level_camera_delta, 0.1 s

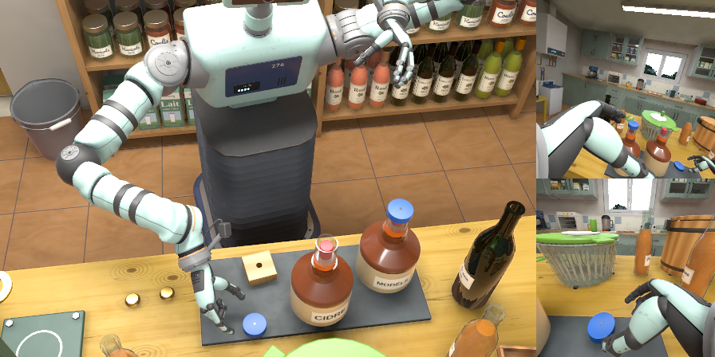R -70 1026 508, 66 73 -16, -23 0 -97, 41, tips 13 3 105, 12 76 105, 5 36 62. L 209 741 878, -59 49 -64, -67 15 73, 81, tips 13 10 103, 18 -89 104, 3 -89 105. Base. Camera 1085, 0 77 63, 100 1 0

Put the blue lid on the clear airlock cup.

R503503500500500500501t500500500i500499501m500500500 L500500500500500500500 B500500500
